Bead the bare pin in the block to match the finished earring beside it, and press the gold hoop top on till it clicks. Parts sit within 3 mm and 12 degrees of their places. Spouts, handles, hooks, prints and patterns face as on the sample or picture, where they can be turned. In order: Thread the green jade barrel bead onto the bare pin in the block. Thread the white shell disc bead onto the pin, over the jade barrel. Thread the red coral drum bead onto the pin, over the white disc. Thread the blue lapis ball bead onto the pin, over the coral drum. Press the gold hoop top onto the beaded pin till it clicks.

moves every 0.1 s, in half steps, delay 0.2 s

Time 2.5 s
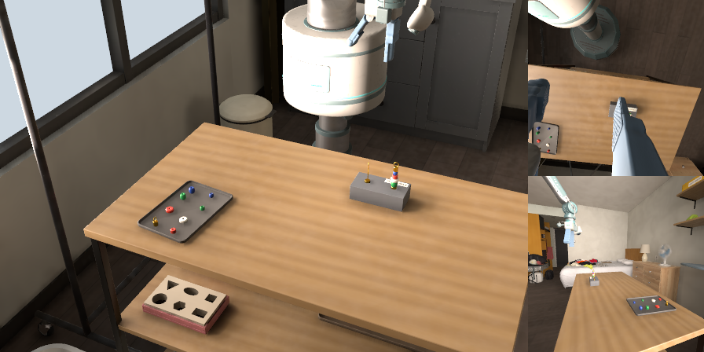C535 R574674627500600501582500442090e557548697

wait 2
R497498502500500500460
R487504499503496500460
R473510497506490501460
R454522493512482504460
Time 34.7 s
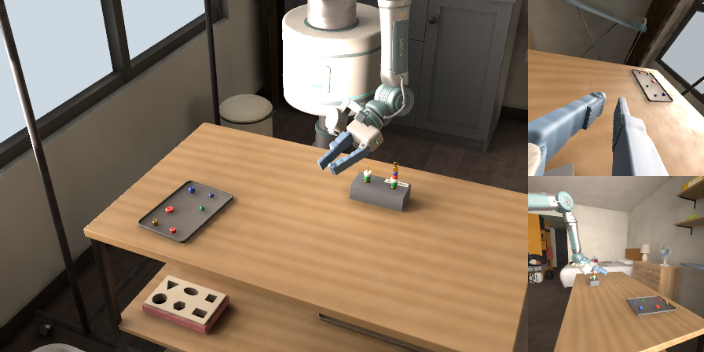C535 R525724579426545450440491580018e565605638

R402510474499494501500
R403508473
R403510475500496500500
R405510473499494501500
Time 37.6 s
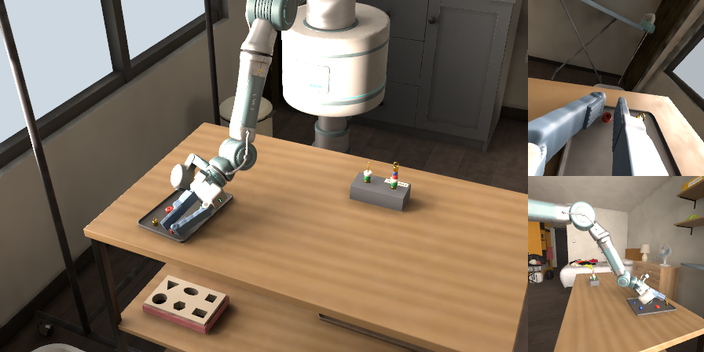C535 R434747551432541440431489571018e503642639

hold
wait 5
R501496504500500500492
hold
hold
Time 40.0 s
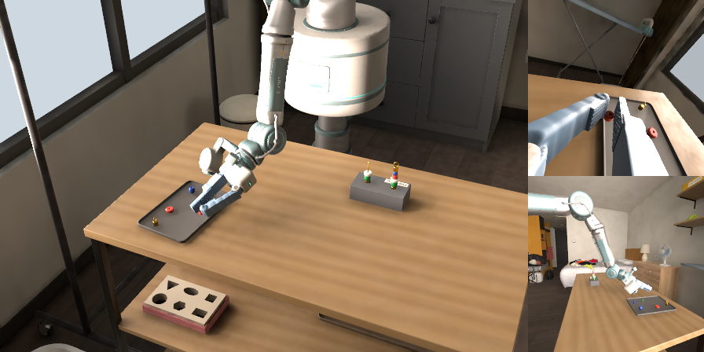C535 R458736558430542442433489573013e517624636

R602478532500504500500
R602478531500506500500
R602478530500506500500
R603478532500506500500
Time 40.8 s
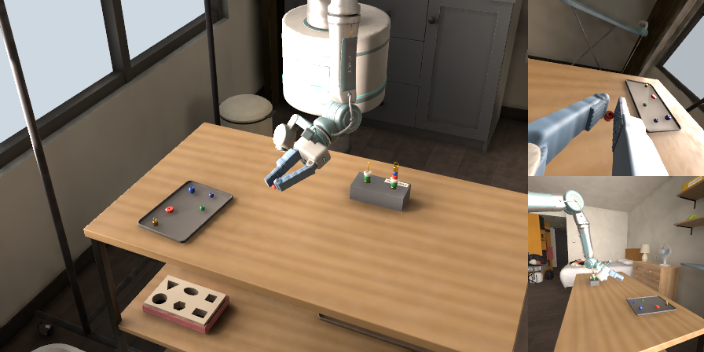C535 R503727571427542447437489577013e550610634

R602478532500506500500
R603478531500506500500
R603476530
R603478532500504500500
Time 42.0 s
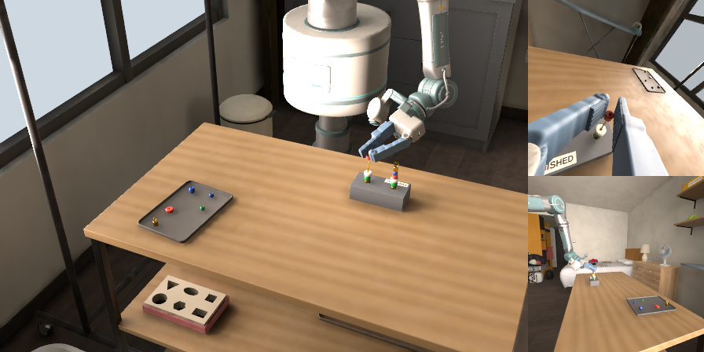C535 R556720587422541453444488582013e592604647

hold
R500500503
R499504504
R499508504
R500508503
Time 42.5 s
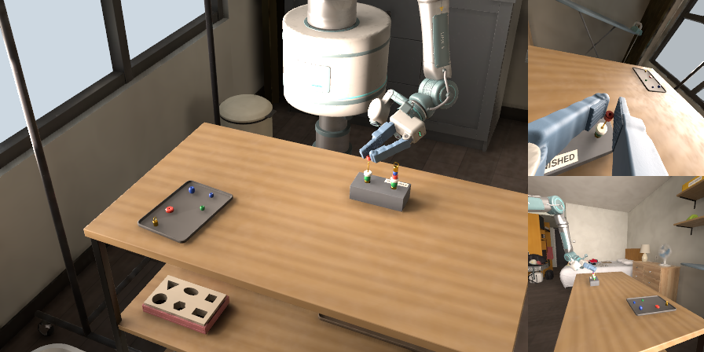C535 R556721587422542453444488582013e592605647

R500508503
R499508502
R499508502
R499508504
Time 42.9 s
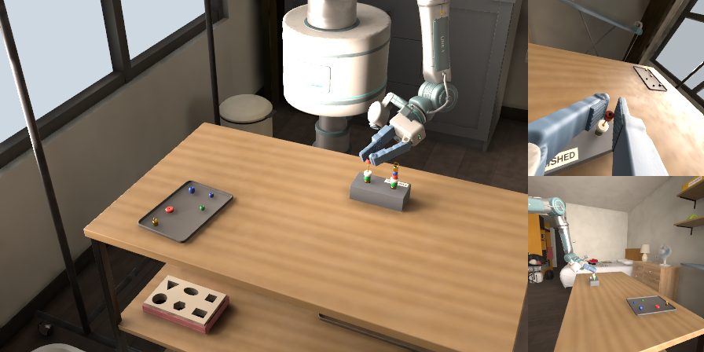C535 R556724587422541453444489582013e592607646

R499508504
R500508503
R499508502
R500508503
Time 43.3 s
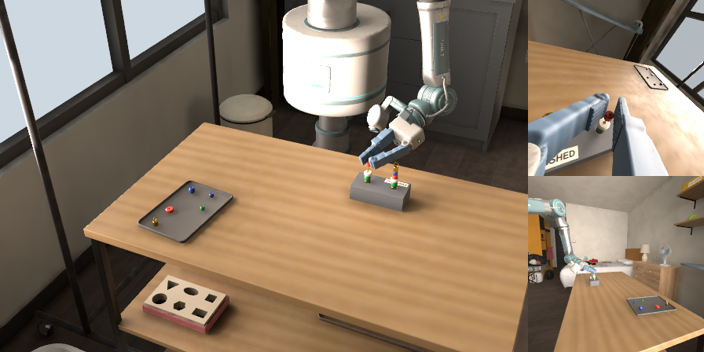C535 R556726587422541453444488582013e593609645

R500508503
R500508503
R499510502
R499510502
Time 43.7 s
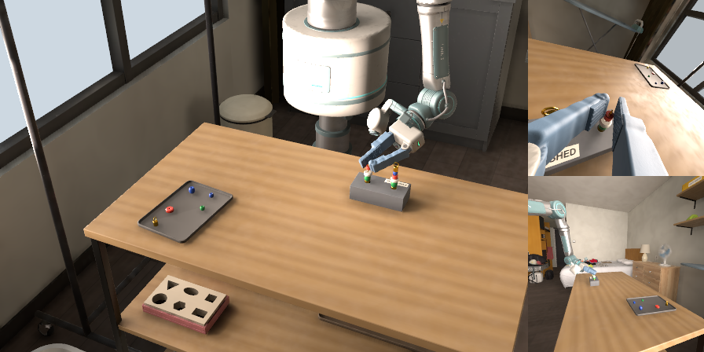C535 R556728587422541453444488582013e593611645

R500506503
R500502503
R500496503
R499496502
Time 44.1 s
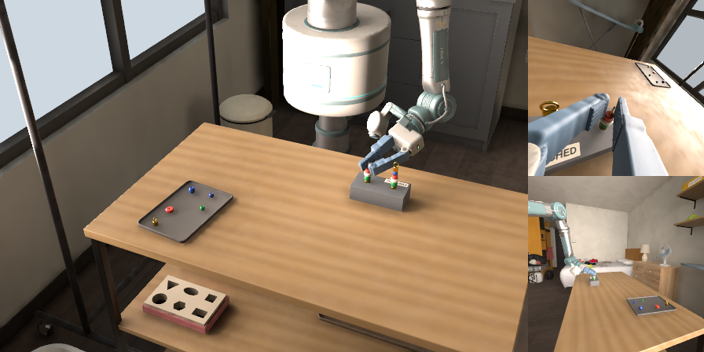C535 R556730587422541453444489582013e593613644

hold
hold
hold
hold
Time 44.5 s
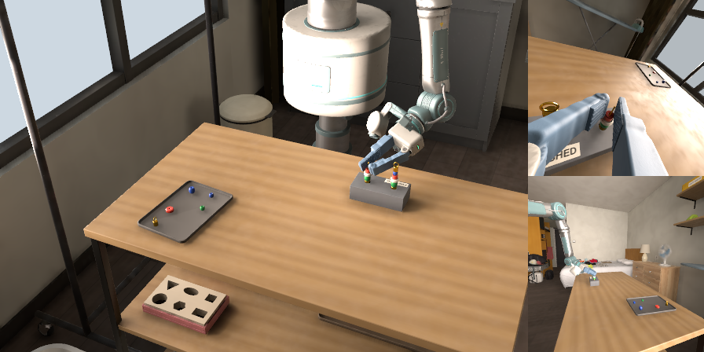C535 R556730587422542453444488582013e593613644

R500496503500500500507
hold
hold
hold
hold
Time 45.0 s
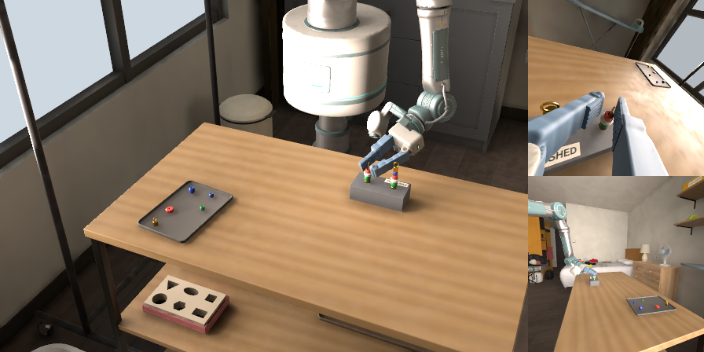C535 R556730587422542453444488582020e593613644

hold
R499486504
R495472506498500499496
R488452505
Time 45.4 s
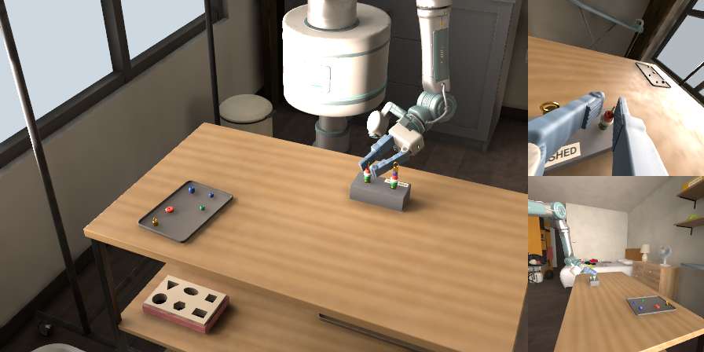C535 R556728587422542453444488582020e593612644

R476440504500500500500
R446460502
R415494502
R399512502
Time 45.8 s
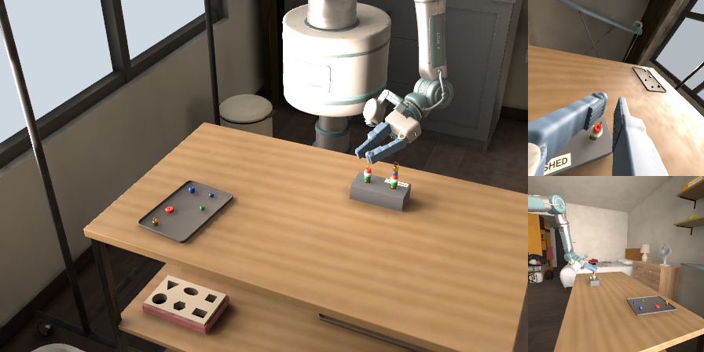C535 R550720587423542453444489582016e588602646

R399516502
R401516503
R402514504
R401514506502500501500
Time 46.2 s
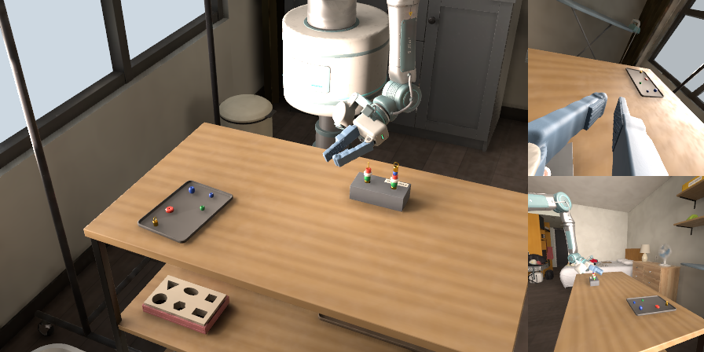C535 R528723587423542453444489582016e573604640

R401516503
R401516503
R402514504
R401514505
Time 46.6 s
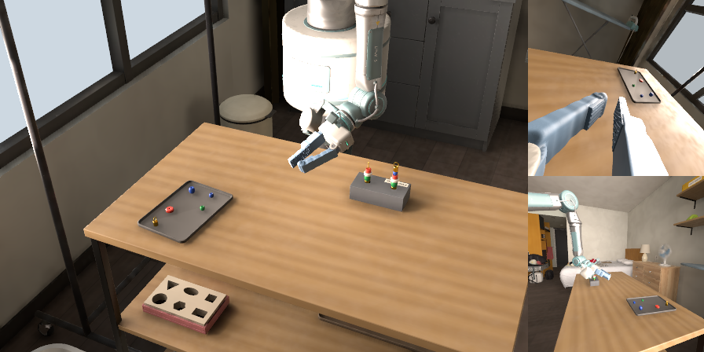C535 R506727587422542453444488582016e556607636

R401516505
R402516503
R402514501
R401514502
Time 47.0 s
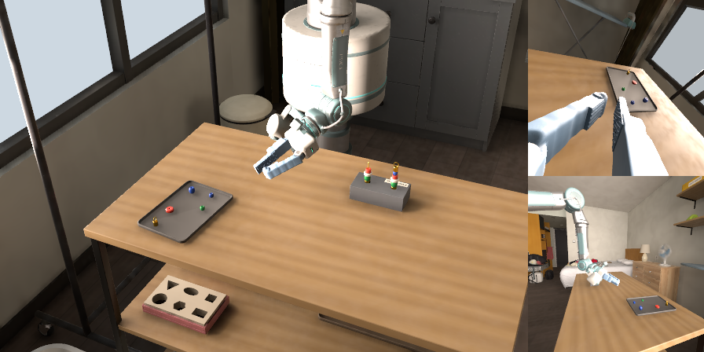C535 R482732587422542453444488582016e537611635

R402514504500498500500
R411516506
R425516504
R446514504
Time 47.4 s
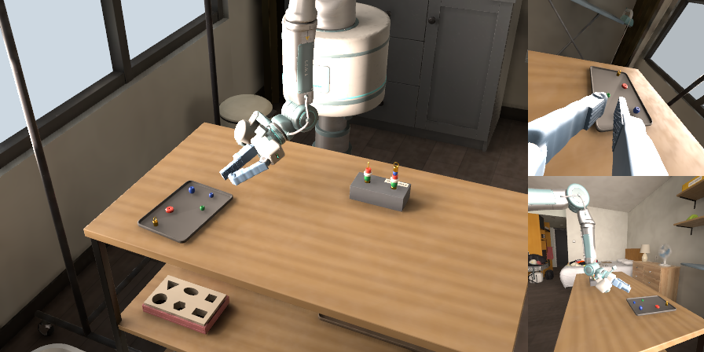C535 R464736588423542453443488581016e520615637

R468510504
R487504502
R496498502
hold
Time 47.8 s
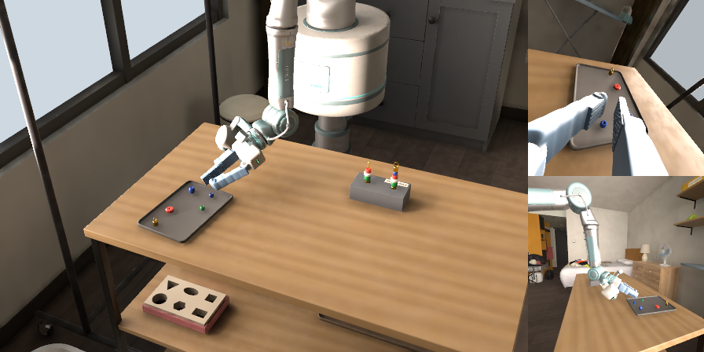C535 R455739588423542452443488581016e513618638

hold
R500502503500510500500
R500508503500520500500
R500516503500524500500
R499520504500522500500
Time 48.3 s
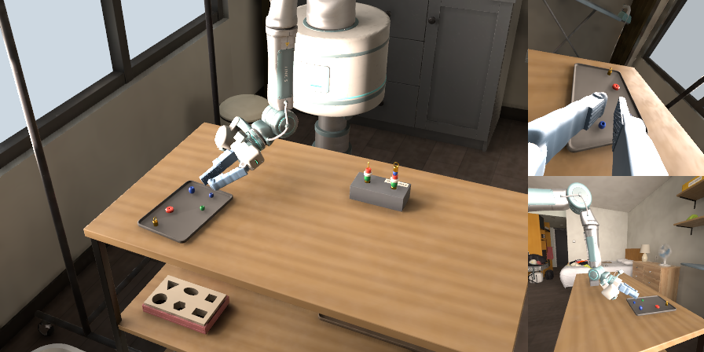C535 R455739588421542456447488584016e515620637

R499524504500512500500
R500524504500504500500
R501518503
R501512503
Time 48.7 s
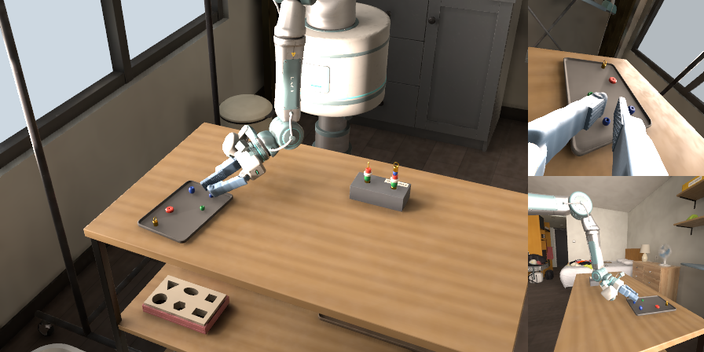C535 R455745588416542467458487590016e518626635

R499504502
hold
hold
R501498503500500500494
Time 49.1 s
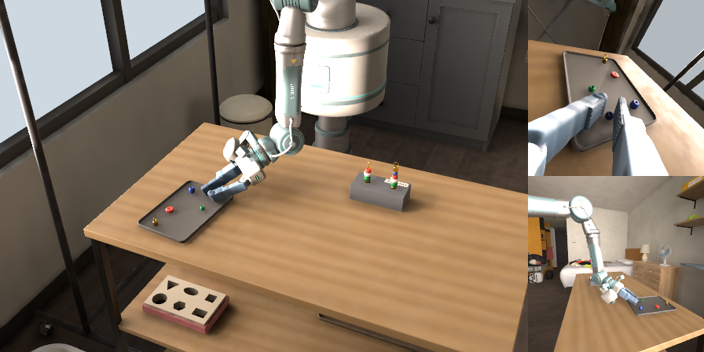C535 R455747588416542467458488590016e518628635

hold
hold
hold
R501498503500500500497
hold
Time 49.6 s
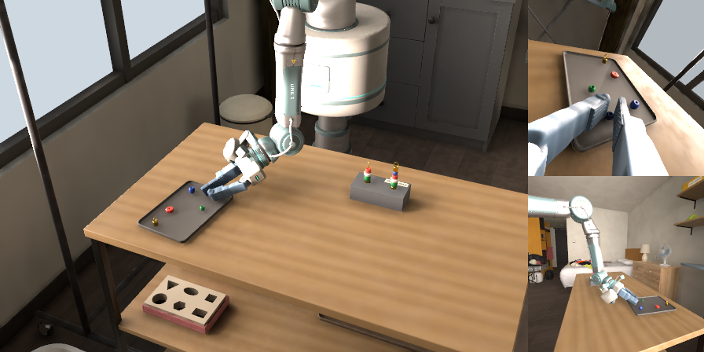C535 R455747588416542467458487590011e518628634

hold
hold
R502484501
R506470501500502500500
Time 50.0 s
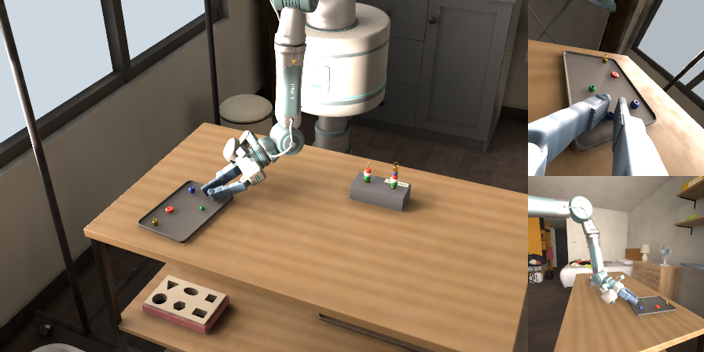C535 R455747588416542467458487590011e518628634

R515462502494508499500
R526466504489516498500
R535472503485524499500
R539482503481530498500
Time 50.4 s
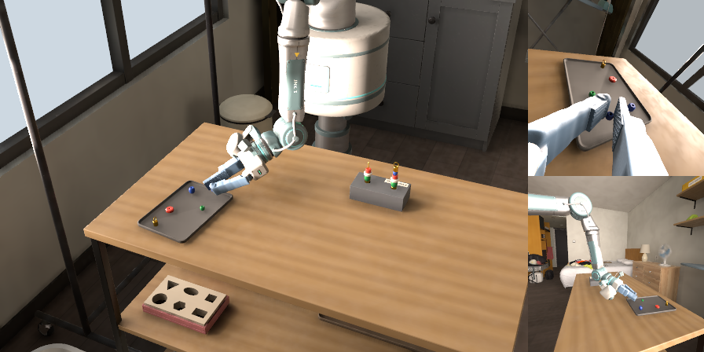C535 R458741588414542470464491593011e522623634

R539486504480532497500
R540486505480530496500
R540488505481530494500
R538490505480530494500
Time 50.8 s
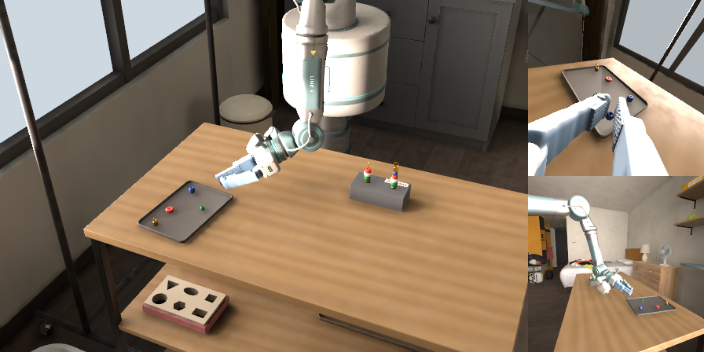C535 R468737589410540486488508599011e532623632

R536490506480530494500
R535490505481530494500
R535488504480528493500
R535490505481528493500
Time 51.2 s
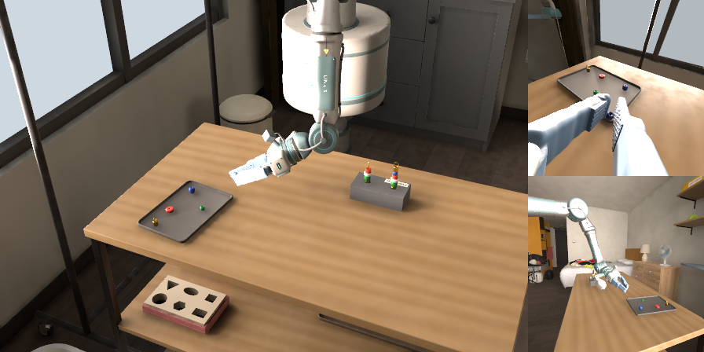C535 R477736589410544501512522597011e539622631

R536490506481530494500
R535490504482530493500
R534492504482530492500
R534490505482530490500
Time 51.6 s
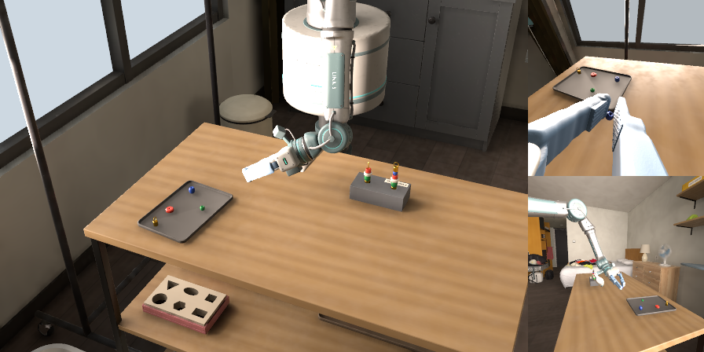C535 R484734590414549514534535587011e543622631

R534490505482530489500
R532492504484530487500
R532494505486530488500
R531492504485530489500
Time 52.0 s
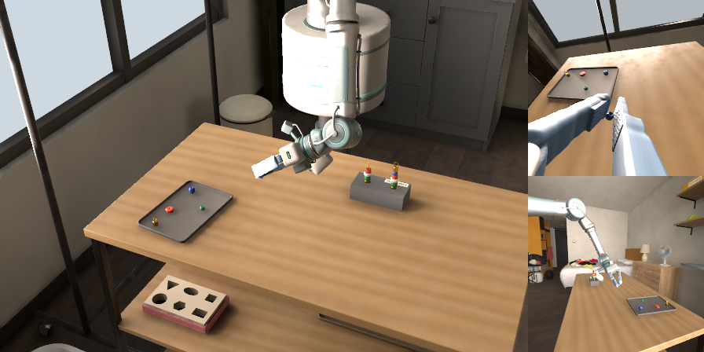C535 R492733590423559526556541572011e544620631

R533492504485530487500
R534492505485532487500
R533492504487532487500
R532492504487530486500
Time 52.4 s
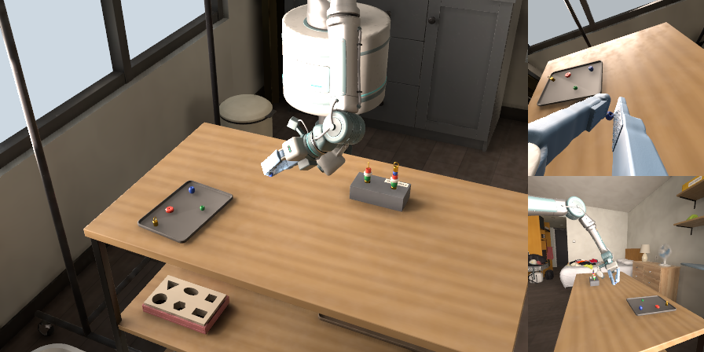C535 R499732590434567534572543555011e544618632

R534492503489530486500
R535492504489532485500
R535492504491532484500
R534490504492532485500
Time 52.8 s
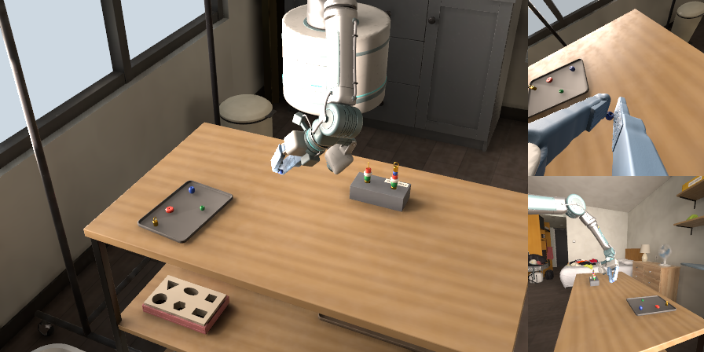C535 R506731591451576542587538532011e543616633

R534492502491532484500
R534492502493532483500
R534490504494530483500
R536490504495530482500
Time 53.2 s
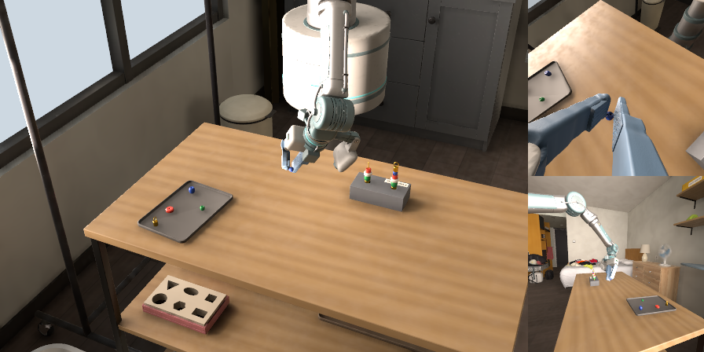C535 R514730591471584547596528508011e540614633

R536490502496532482500
R534492502497532482500
R537492504498532482500
R537490502499532480500
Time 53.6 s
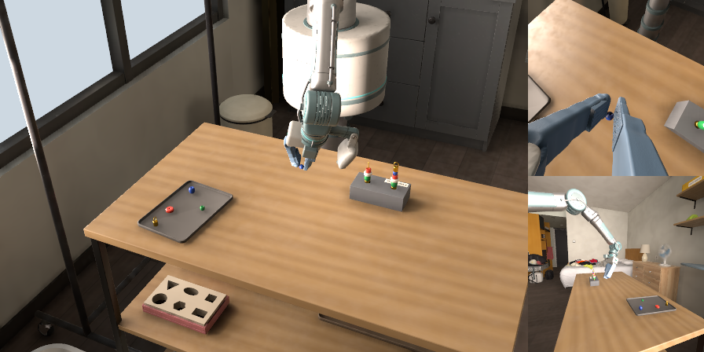C535 R522728590494588548597516484011e536613634

R535488502501530479500
R534488502503530480500
R535490502501530480500
R535490501502530480500
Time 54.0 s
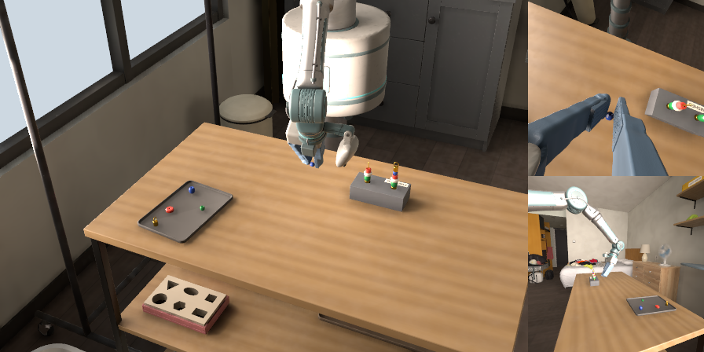C535 R530726590517586547592503461011e532613635

R536488500506530479500
R535488501506530478500
R534488502506530480500
R536488502508530480500
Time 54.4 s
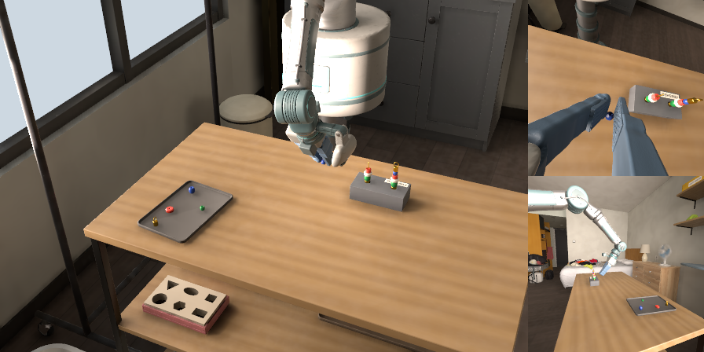C535 R538725590540581543581491441011e528613635

R536488500508528478500
R533488501509528479500
R534486501510528479500
R535486501509528479500
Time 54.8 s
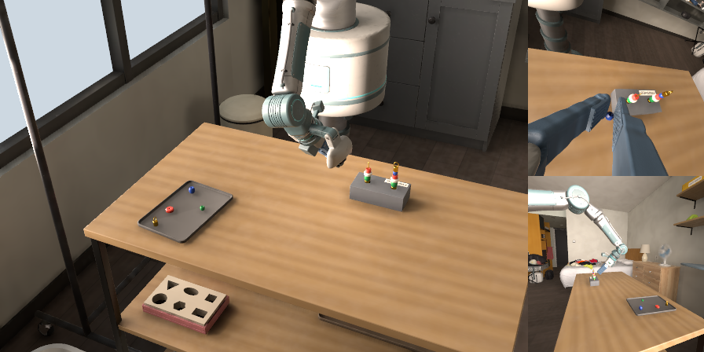C535 R547722589563569536561484423011e524615636

R534488500511528478500
R531486499512526479500
R532488500512526479500
R533490500513526480500
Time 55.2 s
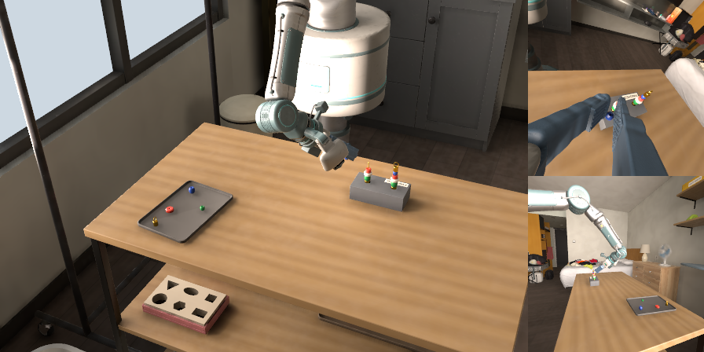C535 R553720588578557528544483412011e522616636

R534492501513522482500
R536496500510516485500
R535502500506510492500
R530506501
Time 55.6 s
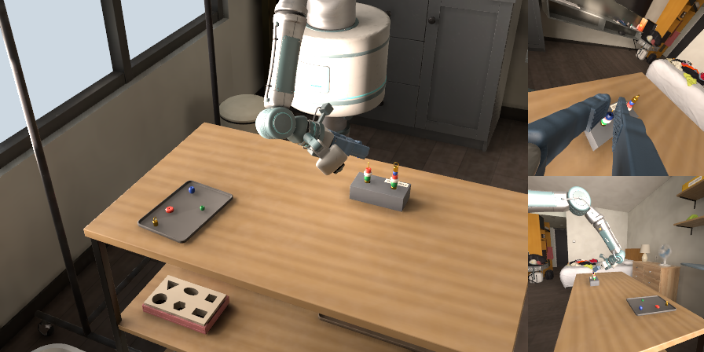C535 R561719588588543519527487405011e521619636

R516504502
hold
hold
R499496504
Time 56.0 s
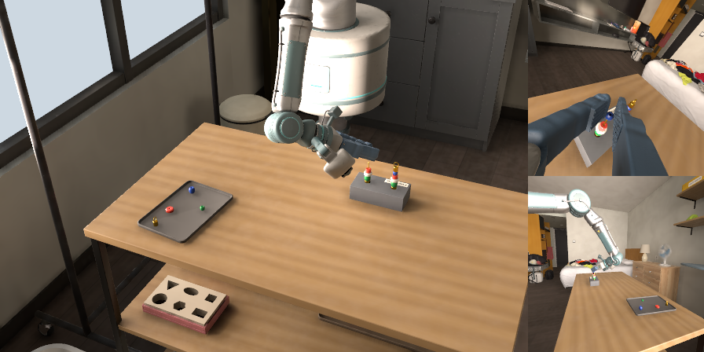C535 R565721588589542518525488404011e523619635

hold
hold
R501498503
R503502503
R506506502
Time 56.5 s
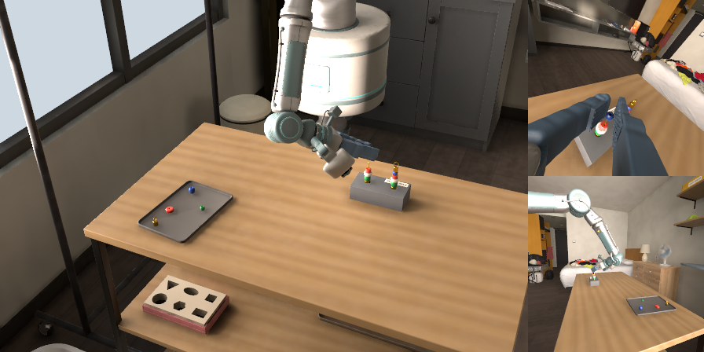C535 R565720588589542518525488404011e523619635

R506508502
R501508503
R499508502
R499508502
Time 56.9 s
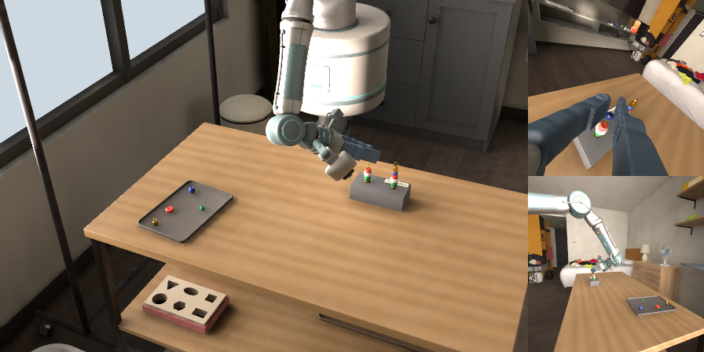C535 R566723588589542518525488404011e523621634

R501508503
R500508504
R499508504
R499508502
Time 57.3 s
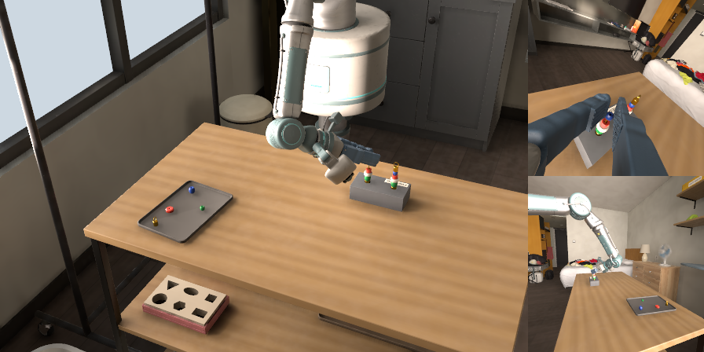C535 R566725588589542518525488404011e523623634

R499508502
R499508502
R499506502
R499496502
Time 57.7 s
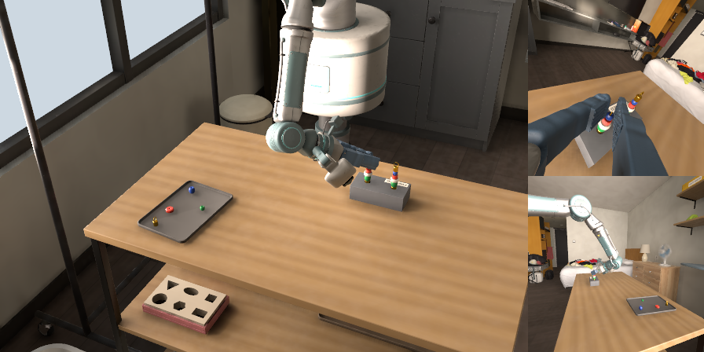C535 R566728588589542518525488404011e523625633

R500496504
hold
hold
hold
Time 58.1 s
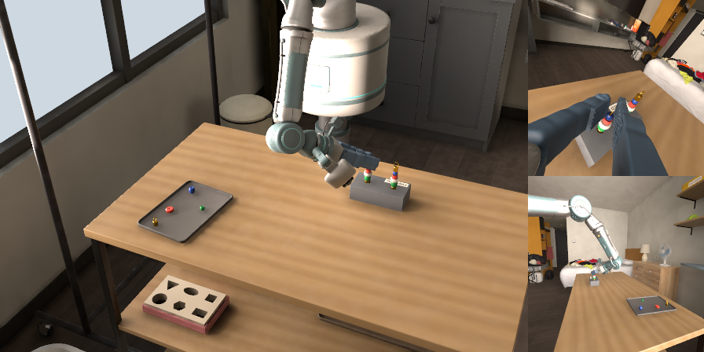C535 R566728588589542518525488404011e523625633

hold
R499498502500500500506
hold
hold
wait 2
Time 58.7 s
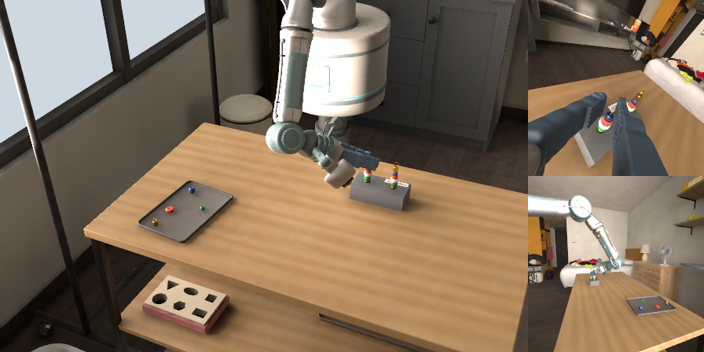C535 R566728588589542518525488404017e523625633

hold
R499484502
R496470499
R474466494500510500500
R449472489501520498500
R427486485501528498500
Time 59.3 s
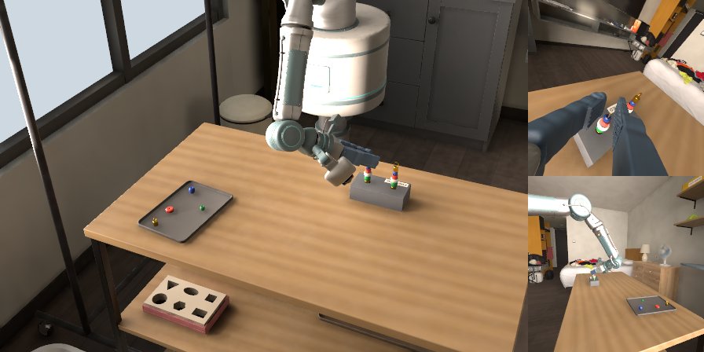C535 R565724587589543517524488404017e522621635

R416500481502532501500
R412506480502536500500
R412506480502536500500
R411506480502536500500
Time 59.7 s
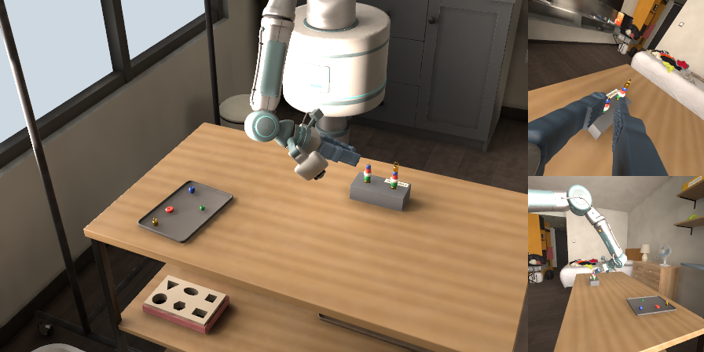C535 R549722583591542498502489401017e510620639

R410508481502536500500
R409508481502536500500
R409506480502536500500
R410506480502536502500
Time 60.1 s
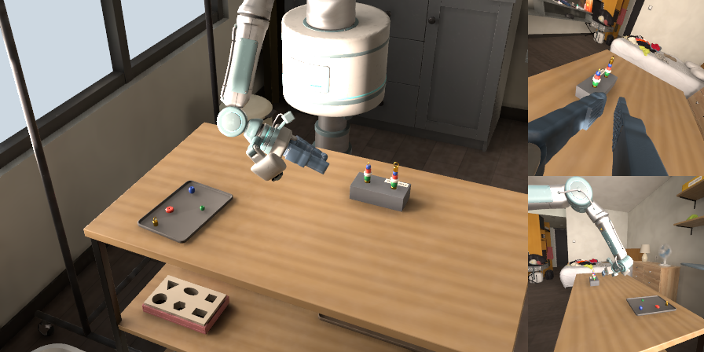C535 R529725578587542474475491404017e499620645

R411506480501536502500
R410506480501536502500
R409506481503536501500
R408506481503536501500
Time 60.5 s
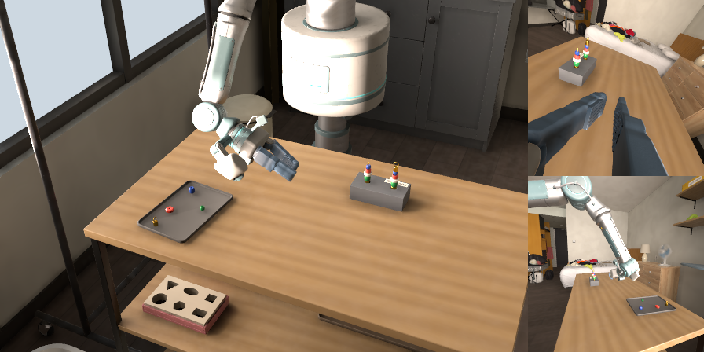C535 R506727572575543449447492415017e490621650

R409506479503538501500
R409508480503538500500
R409508483501536502500
R408508481501536501500
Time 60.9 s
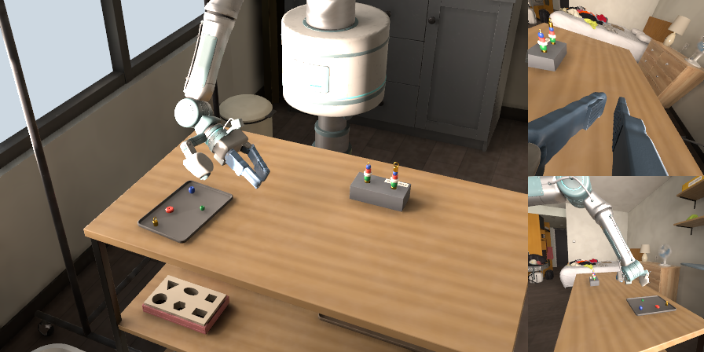C535 R485729568558544432426494433017e484623655

R408506480502538501500
R408506482502538501500
R408506483502536501500
R408506481502536501500
